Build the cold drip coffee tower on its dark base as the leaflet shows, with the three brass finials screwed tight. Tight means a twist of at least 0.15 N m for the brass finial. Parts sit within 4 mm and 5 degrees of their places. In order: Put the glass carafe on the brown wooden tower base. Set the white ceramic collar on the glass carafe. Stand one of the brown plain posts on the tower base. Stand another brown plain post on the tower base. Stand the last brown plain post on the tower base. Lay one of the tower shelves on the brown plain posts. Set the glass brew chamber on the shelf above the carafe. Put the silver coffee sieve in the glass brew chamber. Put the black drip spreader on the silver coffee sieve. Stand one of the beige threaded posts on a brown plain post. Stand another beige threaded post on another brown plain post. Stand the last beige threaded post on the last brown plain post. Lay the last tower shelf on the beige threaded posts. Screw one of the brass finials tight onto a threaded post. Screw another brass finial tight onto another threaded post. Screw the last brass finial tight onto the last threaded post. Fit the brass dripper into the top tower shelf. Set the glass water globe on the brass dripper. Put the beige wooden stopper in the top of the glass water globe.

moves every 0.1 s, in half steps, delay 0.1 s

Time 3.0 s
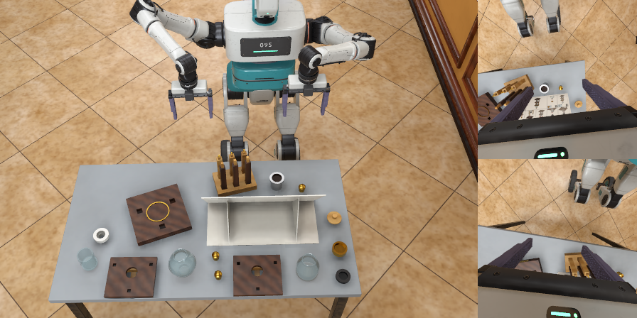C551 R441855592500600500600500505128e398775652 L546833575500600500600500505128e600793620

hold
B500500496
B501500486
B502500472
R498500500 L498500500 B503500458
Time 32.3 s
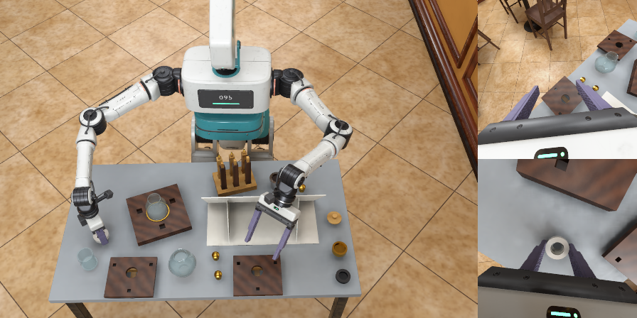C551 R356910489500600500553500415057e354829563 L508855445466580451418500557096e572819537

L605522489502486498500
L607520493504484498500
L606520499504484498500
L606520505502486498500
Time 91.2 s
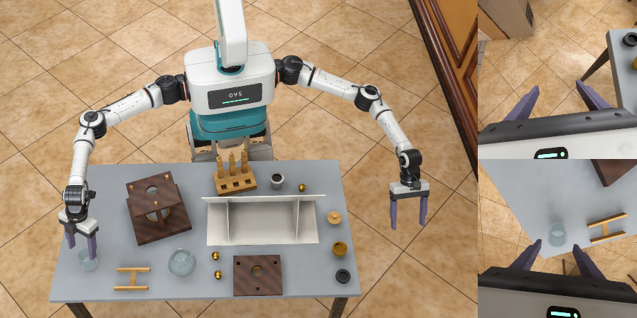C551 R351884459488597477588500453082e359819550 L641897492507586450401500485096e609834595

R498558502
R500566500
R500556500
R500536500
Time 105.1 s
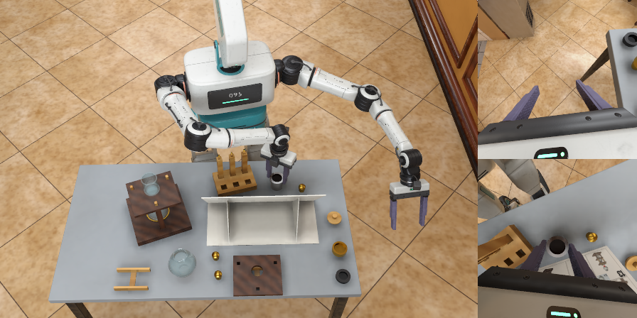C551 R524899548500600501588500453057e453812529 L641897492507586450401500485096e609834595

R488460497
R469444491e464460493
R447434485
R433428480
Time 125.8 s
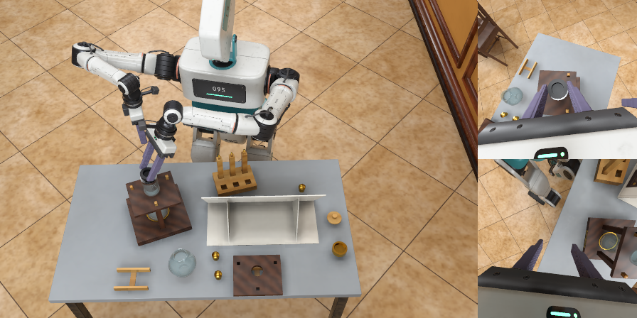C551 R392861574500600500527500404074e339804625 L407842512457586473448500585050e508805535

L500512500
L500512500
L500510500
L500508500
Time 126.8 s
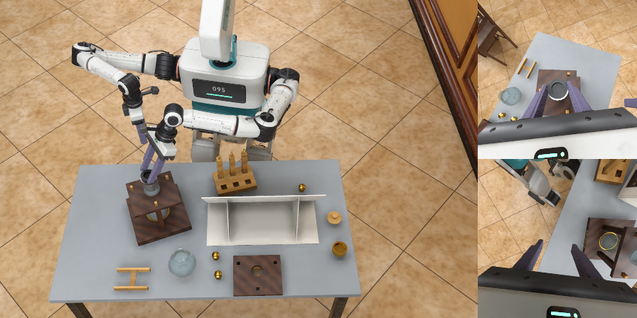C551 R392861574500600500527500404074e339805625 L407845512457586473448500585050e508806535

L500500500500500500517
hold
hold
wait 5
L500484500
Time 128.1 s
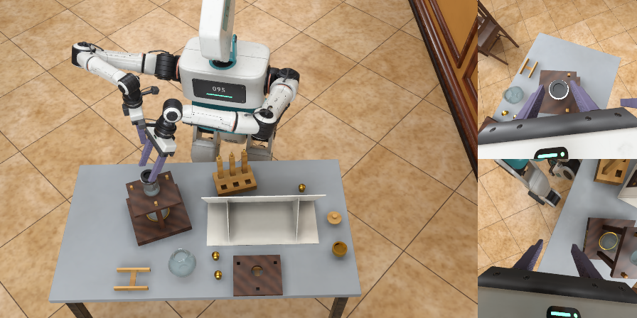C551 R392861574500600500527500404074e339804625 L408838512458587473446500584067e508802536

L564466504505476494500
L584478503507472493500
R502498500500500500462 L596490504507470493500
R508484497 L604498507507466493500
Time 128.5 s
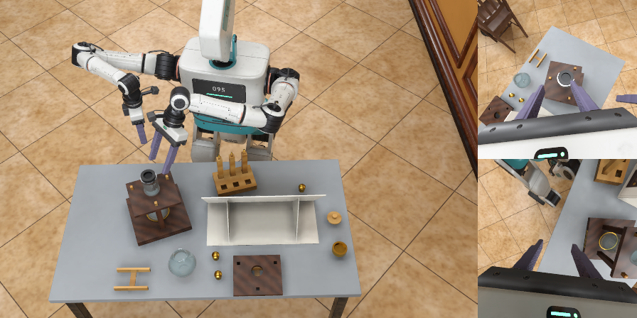C551 R392861574500600500527500404074e339805625 L422831513467589469432500573067e515796536

R519470494 L608506507509466493500
R543468490 L610512508511466493500
R568474484 L610516508511466493500
R584482477e542430431 L608518507511466493500e574486508
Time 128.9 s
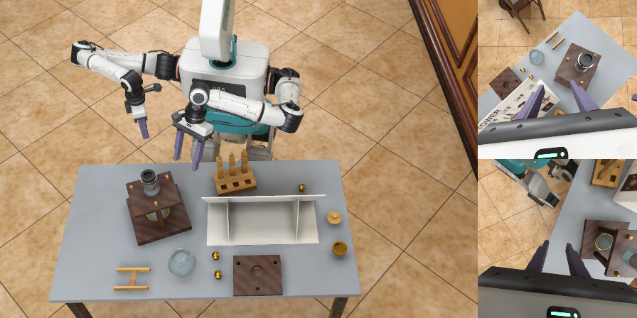C551 R400855572500600500527500404036e343795617 L448832515480592467414499551067e534795534

R594492476e553430426 L608522509511464493500e575484513
R598498477e561440423 L607522511510464495500e577488517
R601502475e567450424 L606524509512466495500e578490523
R601506475e573456426 L606524509512466497500e576502523
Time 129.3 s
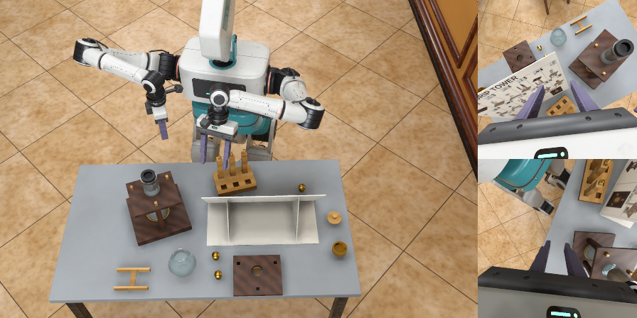C551 R418853567499600500527500404036e353784604 L469836517491595470404500529067e548793537

R599508475e578464431 L603526511512466497500e574516521
R598510477e582472435 L603526511510466497500
R598510477e584480439 L603526511510466497500
R599514475e587488441 L601526511512466499500
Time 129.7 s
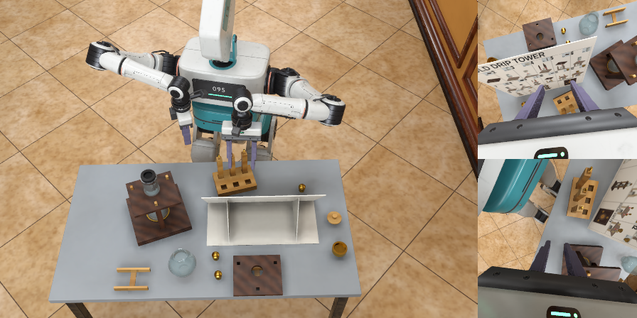C551 R440855562499600500527501404036e371775588 L493841519499597476400500503067e565796542

R597520474500498498500e587494447 L601528511512466501500
R586524477 L601530511510466501500
R572528482 L599532513510466501500
R545528486 L597532511510466501500
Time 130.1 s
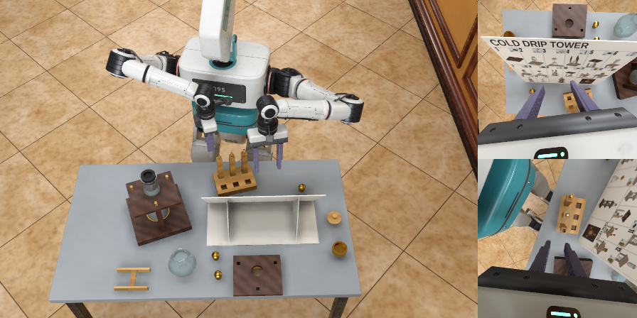C551 R461859557499600501528501404036e391773576 L516848521503599485403499476067e583803551

R523526492 L595534510510466503500
R508514497 L585536510510468503500
L572536508508474503500
R498500498 L548532506504484500500
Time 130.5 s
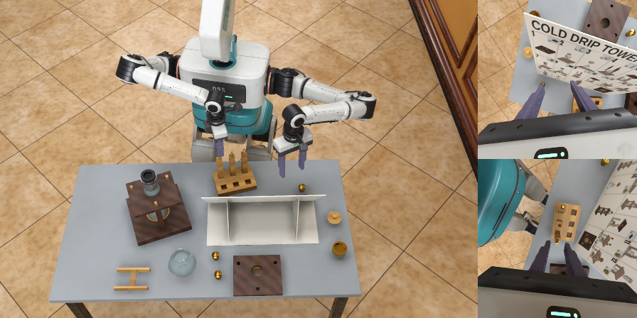C551 R468864555500600501528501404036e398775572 L536855524503600493412499452067e596812564

L526524502502494498500
L510512499500498498500
L502504500
L500500500500500500500
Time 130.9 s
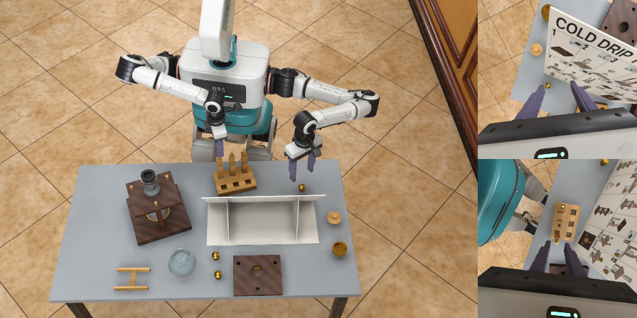C551 R467864555500600500528500404036e397775572 L544861525503600496416500445067e600815569

L500500500
R500502500
R500516502
R498534502500502500500
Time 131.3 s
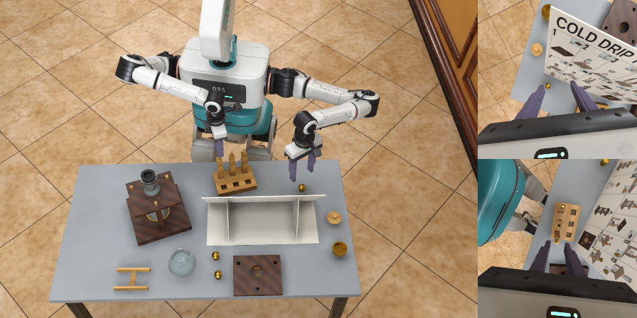C551 R467865555500600500528500404036e397776572 L544861525503600496416500445067e600816570

R500552502
R500566502e513516485
R500574500
R500574500
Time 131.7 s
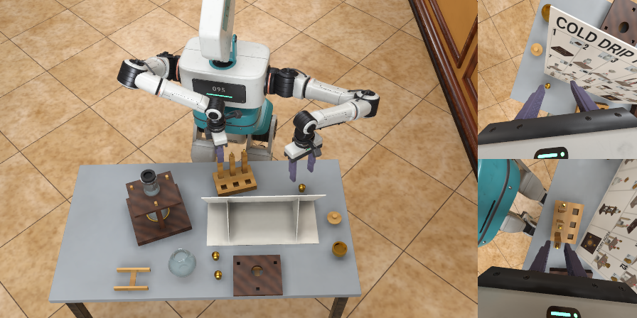C551 R467875556500600501527501404036e399779569 L544861525503600496416500445067e600816569

R500570500
R500562500
R500546500
R500530502
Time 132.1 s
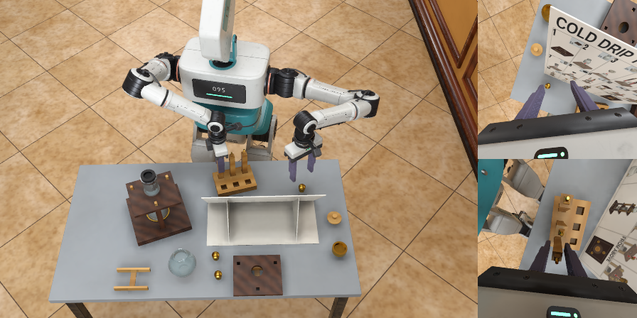C551 R467892556500600501527501404036e404786563 L544861525503600496416500445067e600816569

R500514500
R500506500
hold
hold
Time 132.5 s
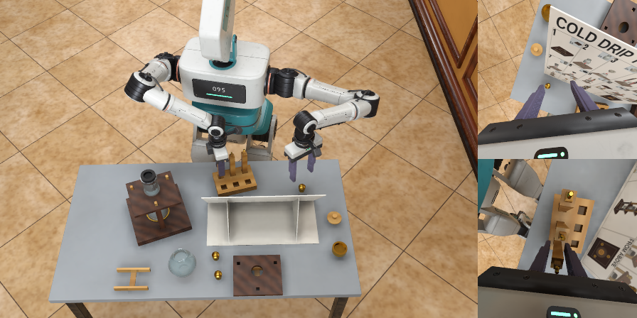C551 R467895556500600500527500404036e404787563 L543861525503600496416500445067e600816569

R500498500498500500464
hold
R500500500
hold
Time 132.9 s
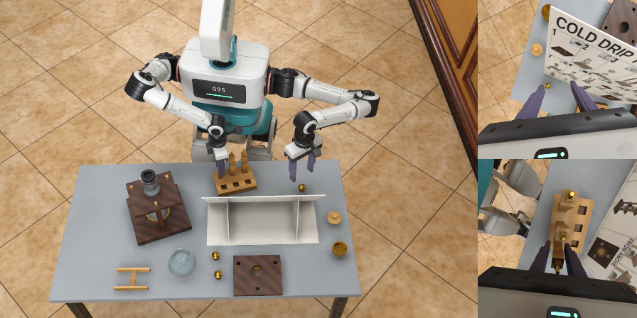C551 R467895556500600499527499404024e404786563 L544861525503600496416500445067e600816569

hold
hold
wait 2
R500482500
R498460500
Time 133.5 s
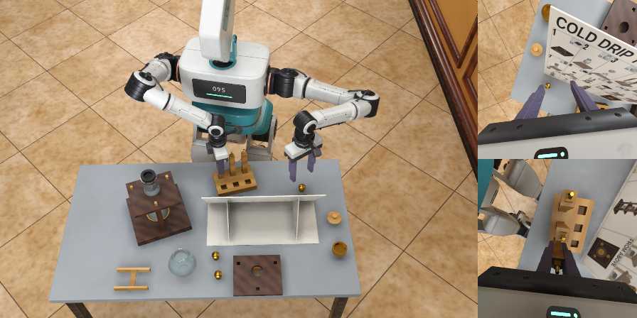C551 R467895556500600500527500404019e404786563 L544861525503600496416500445067e600816569

R490442503e476470522
R479434506e465466529
R457434514502498500500e443470535
R434440522502496500500e422474545
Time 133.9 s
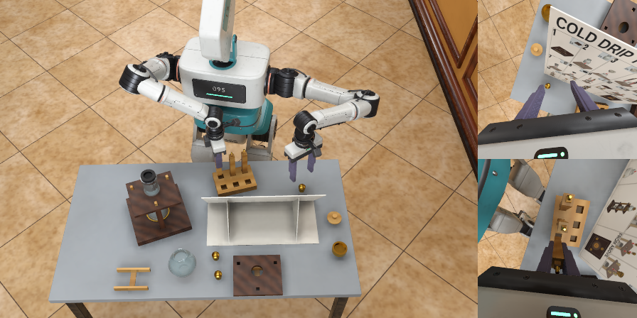C551 R464882557501600499527499404019e395779570 L544861525503600496416500445067e600816570

R419448525e411480554
R411454528502498502500e408488560
R407458530502496502500e408498566
R407462528e407506574
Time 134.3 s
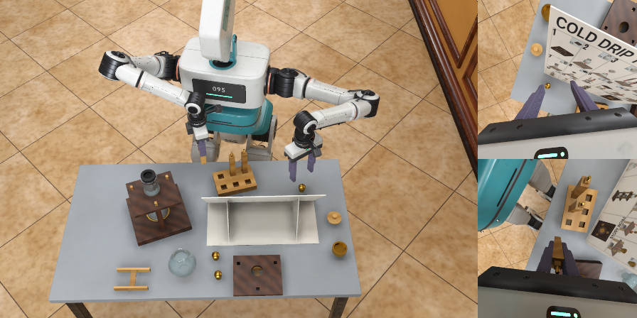C551 R448871562501600500529499404019e379776580 L544861525503600496416500445067e600816570

R408462524500498502500e413516577
R408464518502496502500e421524577
R413464506e436526571
R420464493502498502500
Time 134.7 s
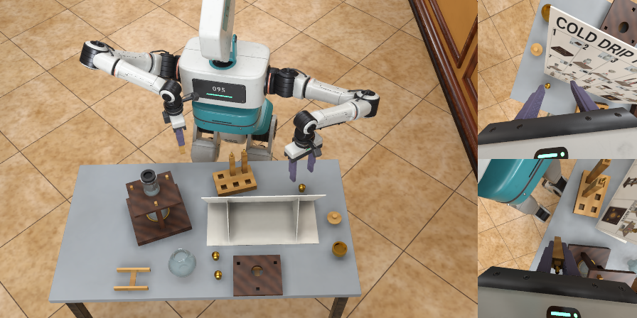C551 R425862567502600500532499405019e356782601 L543861525503600496416500445067e600816570

R426462479500498502500
R431462468
R438464454500498502500
R445464443e502498498
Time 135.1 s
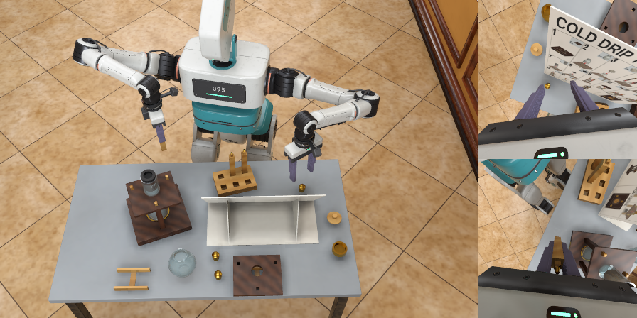C551 R411854563502600500533499406019e349787608 L543861525503600496416500445067e600816570

R452462428500498502500
R459462416
R464466408500496502500
R468466405e535484449
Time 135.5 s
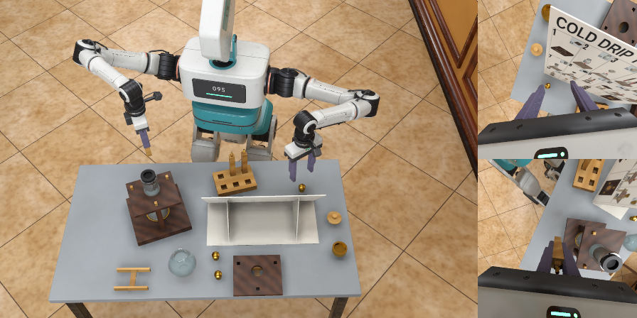C551 R399845545502600501535500406019e352786602 L543861525503600496416500445067e600815570

R473470401498498502500e539484447
R473474401496498502500e541490443
R474486409498496502500e541498443
R477496422
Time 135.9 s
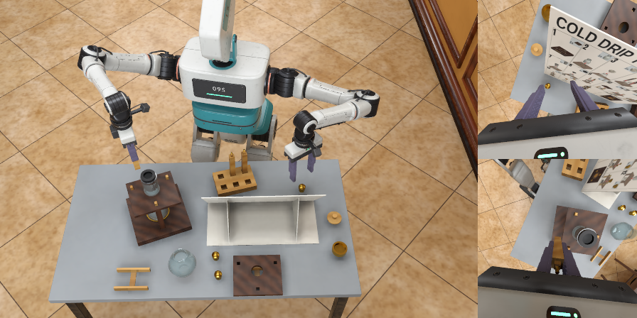C551 R393838524502600501538500407019e362784589 L544861525503600496416500445067e600816569

R485510444
R493518469
R497514488
hold
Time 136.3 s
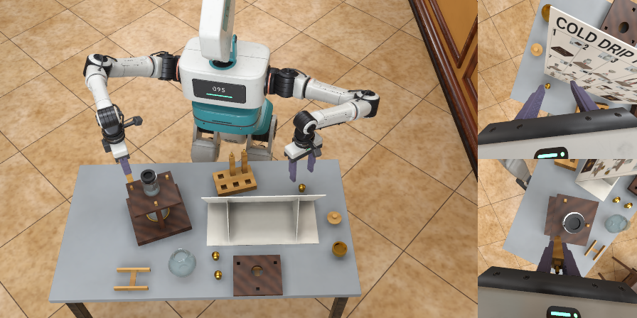C551 R390840514501600500538500408019e365785584 L543861525503600496416500445067e600816569

hold
hold
R500502500
R500504500498500502500
R500504500
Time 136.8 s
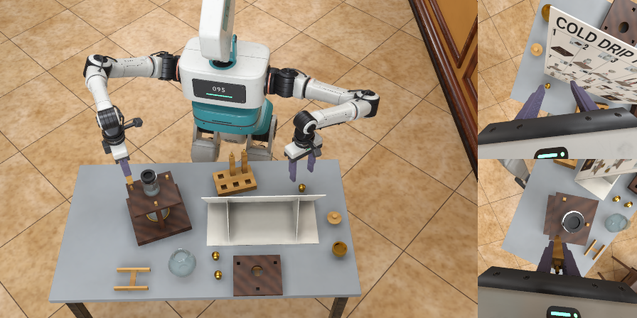C551 R390841514501600500538500408019e365785584 L544861525503600496416500445067e600816569

R500504500
R500506500
R500510500
R500510500
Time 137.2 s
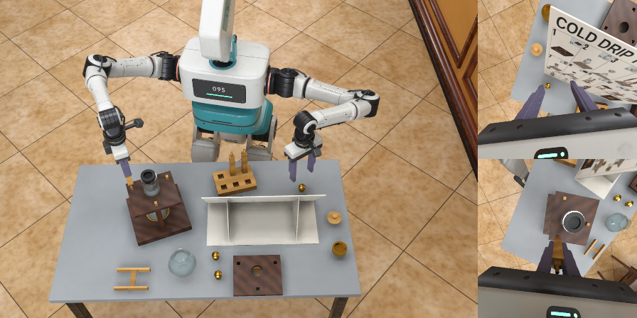C551 R390842514500600499538499408019e364786584 L544861525503600496416500445067e600816569

R500510500
R500512500
R500512500
R500510500
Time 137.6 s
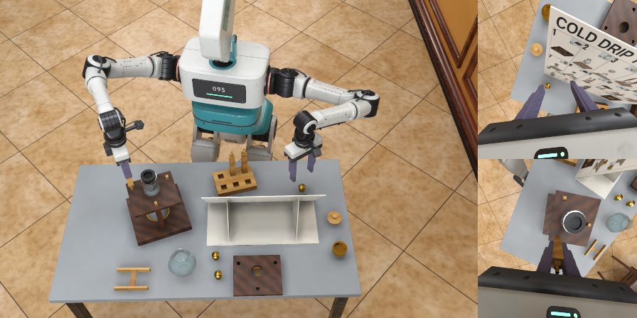C551 R390845514500600499538499408019e363787584 L544861525503600496416500445067e600816569

R500510500
R500510500
R500510500
R500510500
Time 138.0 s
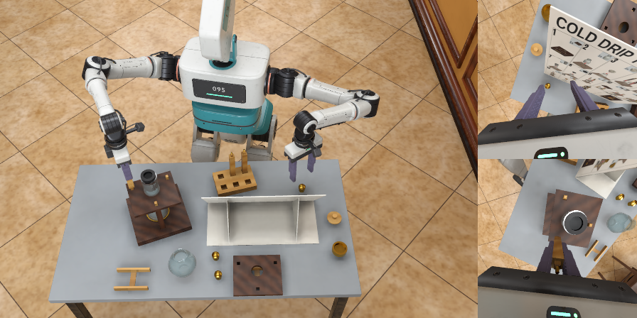C551 R390847514500600499538499408019e363788584 L544861525503600496416500445067e600816569

R500510500
R500510500
R500510500
R500510500
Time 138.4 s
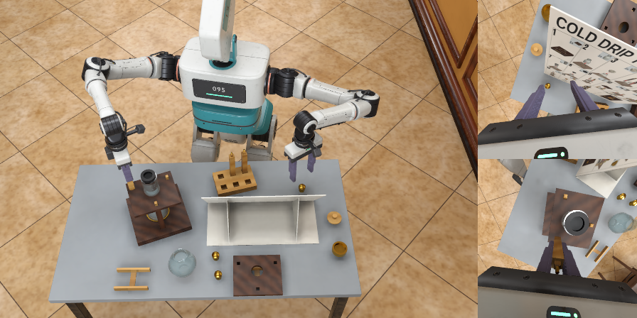C551 R390849514500600499538499408019e362788584 L544861525503600496416500445067e600816569

R500510500
R500508500
hold
hold
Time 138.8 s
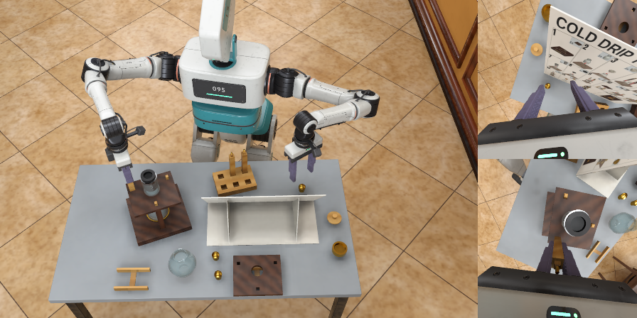C551 R390851514500600499538499408019e362789584 L544861525503600496416500445067e600816569

R500504498500500500514
R500504498500500500513
R500504500
hold
hold
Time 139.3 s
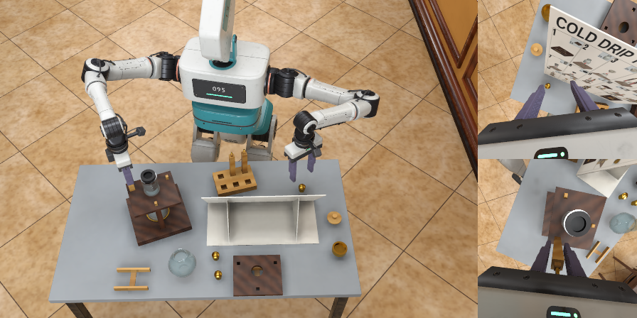C551 R390852514500600499538499408032e362790584 L544861525503600496416500445067e600816569

hold
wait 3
R500480500
R500456500
R502430500e522468500
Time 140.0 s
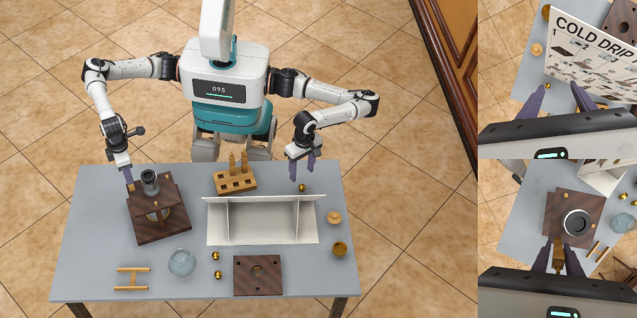C551 R390850514500600499538499408032e362789584 L543861525503600496416500445067e600816569

R500412500
R500406500
R502414500
R510436505
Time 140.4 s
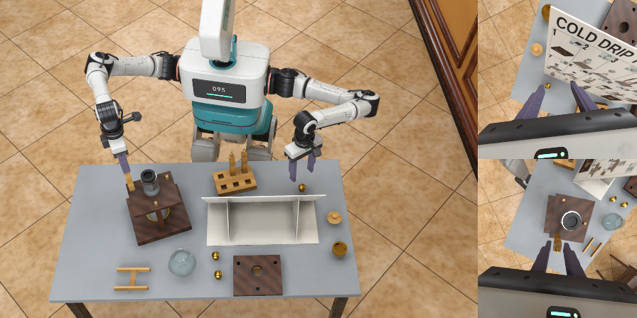C551 R390832514500600499538499408032e367782584 L544861525503600496416500445067e600816569

R523460512502500500504
R546482522502502498500
R569500534503502494500
R585518542503502492500e495490516
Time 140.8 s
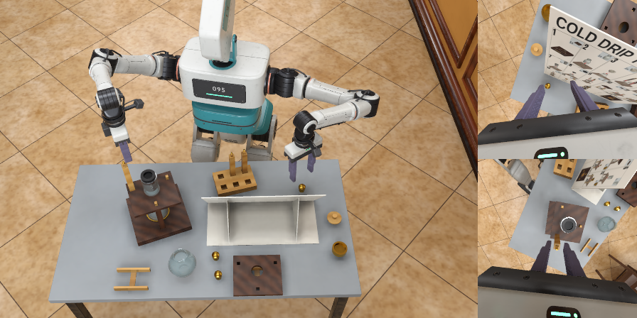C551 R396822517501600500538499407032e371778584 L543861525503600496416500445067e600816569

R590526546503504492500
R592532546503504492500
R592536546505504492500
R592538544505504490500
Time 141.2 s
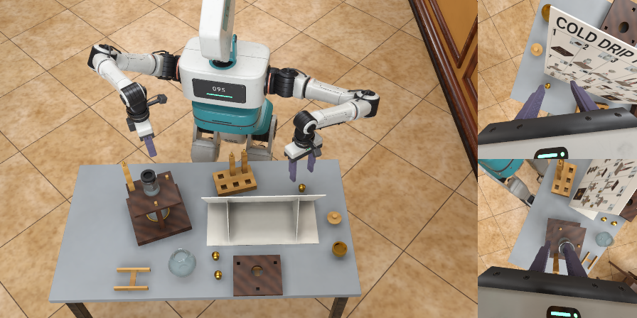C551 R415827527506600501536499407036e371776587 L544861525503600496416500445067e600815569

R592540544503502490500e508496497
R592540546503502490500e514492495
R590540544503504490500
R591542542503504490500
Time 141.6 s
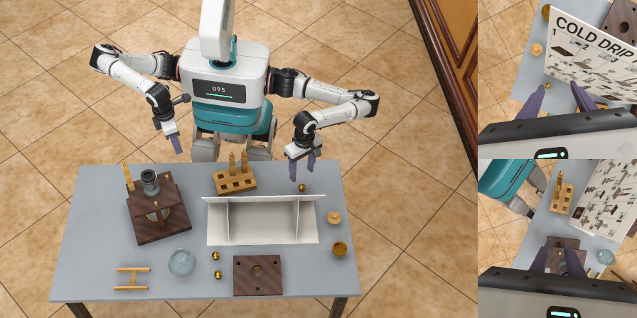C551 R438837538512599504533500406036e374775585 L544861525503600496416500445067e600816569

R590544544503504490500
R588544544503504490500e532496481
R589546542503502490500e536494479
R587548542503502490500
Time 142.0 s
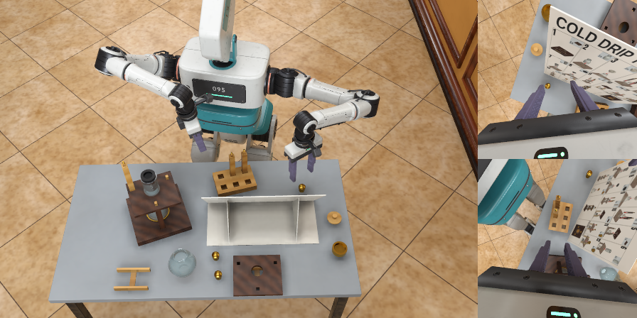C551 R458846548518598505530500405036e382774580 L544861525503600496416500445067e600815569

R585550542503504490500
R577550537503504492500
R564550530503502492500
R543542518
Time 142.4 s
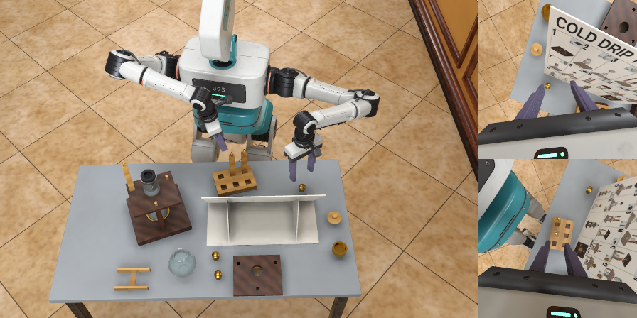C551 R476858557523597507528500404036e391775574 L544861525503600496416500445067e600815569

R521530510
R508516505
hold
hold
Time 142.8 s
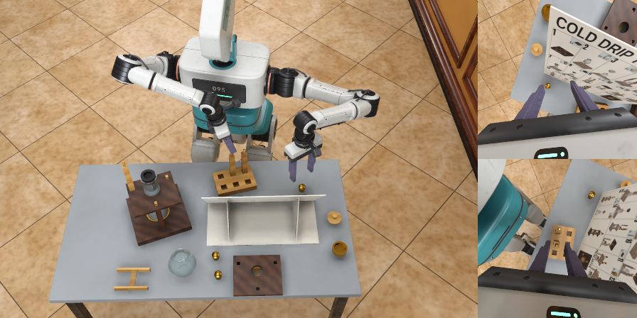C551 R480863559525597507528500404036e394776573 L544861525503600496416500445067e600815570

hold
R502516500500502498500
R502534498e508502497
R500552498498502500500e515506491
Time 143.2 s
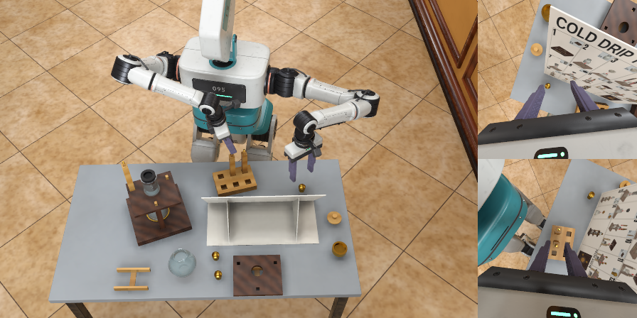C551 R480866559526596507527500404036e394776572 L543861525503600496416500445067e600815570

R500566500e516516483
R500574500e518522477
R500574500e522524478
R502570500e522522480
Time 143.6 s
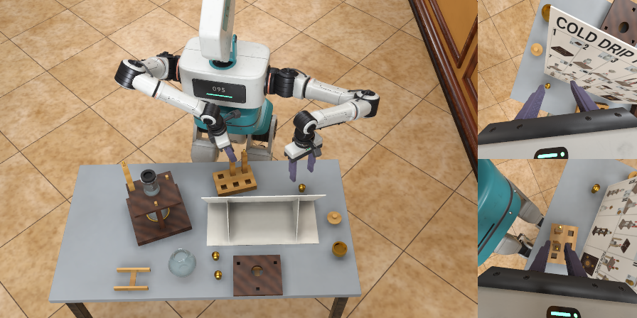C551 R480881559526596506526499404036e398781568 L544861525503600496416500445067e600816569

R500564500e522524480
R500546500e517516485
R500530502e513508493
R500514500e506504497
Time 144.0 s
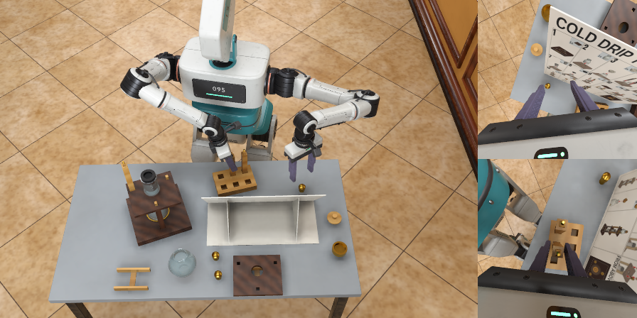C551 R480892559526596506526499404036e402784565 L543861525503600496416500445067e600815569

R500504500e502500498
Re500498500
hold
R500500500500500500464
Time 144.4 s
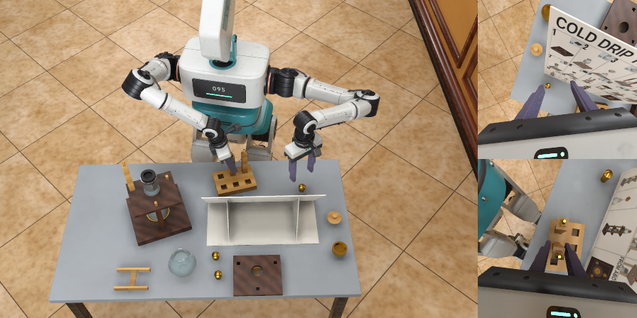C551 R480894559526596506526499403036e403785564 L544861525503600496416500445067e600815570

hold
hold
hold
hold
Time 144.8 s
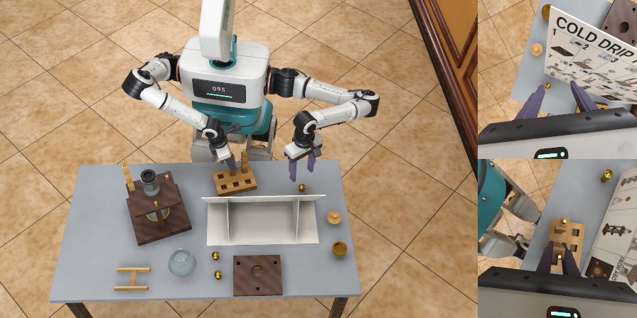C551 R480894559526596506526499403019e403785564 L544861525503600496416500445067e600815570

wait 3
R500480500
R498458498
R493440493500506500500
R483430482500514500500
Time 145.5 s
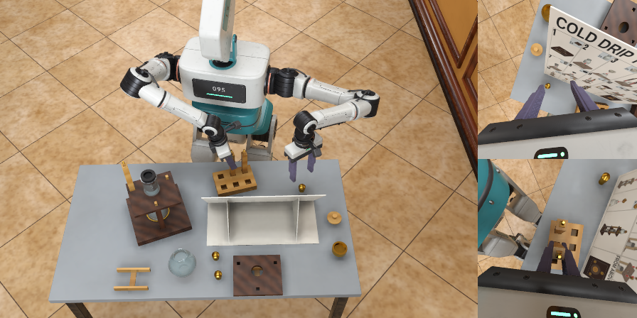C551 R480888559526596506526499403019e399782567 L544861525503600496416500445067e600815570

R471422469500522500500
R458418458502532500500e452466544
R448420449502536500500
R445422445500536500500
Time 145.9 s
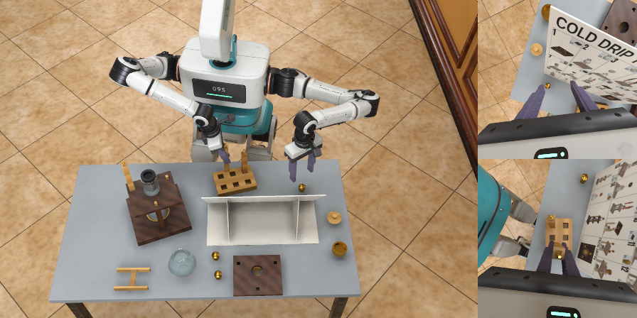C551 R472870551527596501505500400019e388775576 L544861525503600496416500445067e600816570

R443424445500536500500
R443426443500536502500
R441428443500536502500
R441430443500536502500e487480531
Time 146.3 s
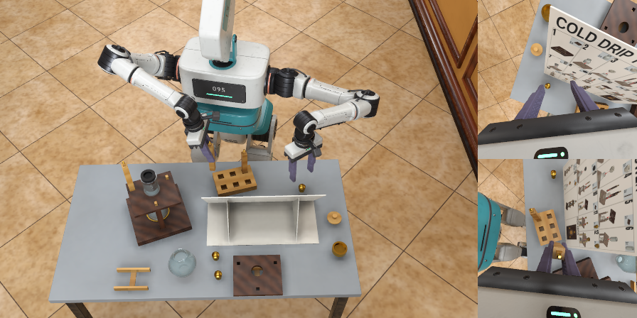C551 R461855540527596494481500402019e381772582 L543861525503600496416500445067e600816570

R439430442500536502500e494482528
R439430440500536500500e496486522
R437432438500536500500
R437434438500536502500
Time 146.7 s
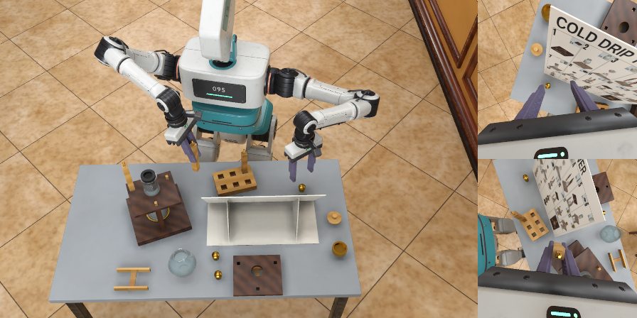C551 R447839527524596488454500411019e378769588 L544861525503600496416500445067e600816570

R435440440500536502500
R435446438498536502500
R435458438498534500500
R437470440500530500500
